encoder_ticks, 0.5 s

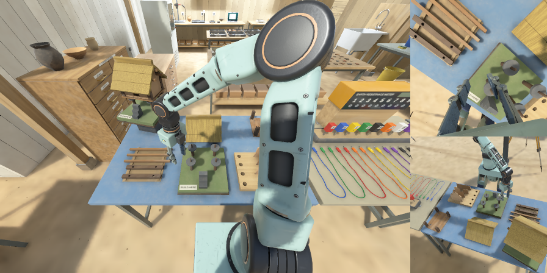R joints 7 31 55 113 -33 52 11, 378 261 119, 1 0 -100, 81 -58 0, 51. Torso joints 340. Base. Head 0 47. Camera 0 135 653, 69 0 -73, 0 -100 0
2129,2401,2674,3338,1677,2642,2169,51,340,0,0,2048,2048,2580

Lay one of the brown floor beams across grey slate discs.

1944,2560,2655,3156,1579,2723,2084,33,340,0,0,2048,2048,2580
